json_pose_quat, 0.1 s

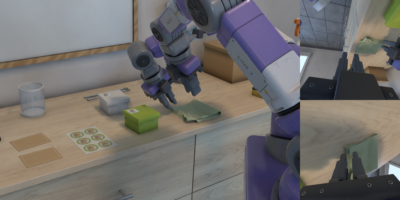R 396 -447 40, -36 -42 -83, -56 -62 55, 16. L 307 -280 161, -27 -42 -87, 74 -66 9, 16. Camera 208 827 581, 18 -91 -38, -98 -20 1
{"right": {"position": [0.396, -0.447, 0.040], "rotation": [0.272, 0.895, -0.340, -0.099], "gripper": 0.016}, "left": {"position": [0.307, -0.280, 0.161], "rotation": [0.144, 0.886, 0.384, -0.215], "gripper": 0.016}}

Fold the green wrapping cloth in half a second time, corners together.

{"right": {"position": [0.395, -0.441, 0.067], "rotation": [0.218, 0.909, -0.346, -0.080], "gripper": 0.025}}
